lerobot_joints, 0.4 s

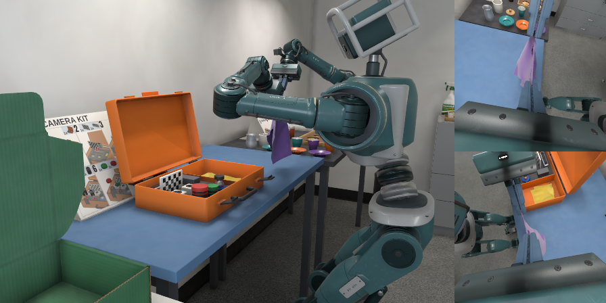R joints 108 64 -74 107 -51 89 -34, 390 -199 315, 4 56 -82, 100 -5 1, 2. L joints 95 20 -73 104 106 -64 -8, 380 -107 265, -4 -69 -72, -100 5 0, 2. Torso joints 336. Base. Camera -136 1273 417, 44 -87 -21, -89 -46 1
{"right_j1.pos": 107.6, "right_j2.pos": 64.3, "right_j3.pos": -74.0, "right_j4.pos": 106.9, "right_j5.pos": -51.3, "right_j6.pos": 89.4, "right_j7.pos": -33.8, "right_grip.pos": 2, "left_j1.pos": 95.4, "left_j2.pos": 20.5, "left_j3.pos": -73.0, "left_j4.pos": 103.6, "left_j5.pos": 105.8, "left_j6.pos": -63.8, "left_j7.pos": -8.3, "left_grip.pos": 2, "t1.pos": 335.7, "forward.pos": 0.0, "left.pos": 0.0, "turn_left.pos": 0.0}

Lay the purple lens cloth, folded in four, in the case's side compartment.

{"right_j1.pos": 107.5, "right_j2.pos": 64.5, "right_j3.pos": -73.9, "right_j4.pos": 107.0, "right_j5.pos": -51.2, "right_j6.pos": 89.4, "right_j7.pos": -33.9, "right_grip.pos": 28, "left_j1.pos": 106.0, "left_j2.pos": 13.3, "left_j3.pos": -73.5, "left_j4.pos": 91.5, "left_j5.pos": 111.9, "left_j6.pos": -80.4, "left_j7.pos": -9.4, "left_grip.pos": 3, "t1.pos": 336.0, "forward.pos": 0.0, "left.pos": 0.0, "turn_left.pos": 0.0}
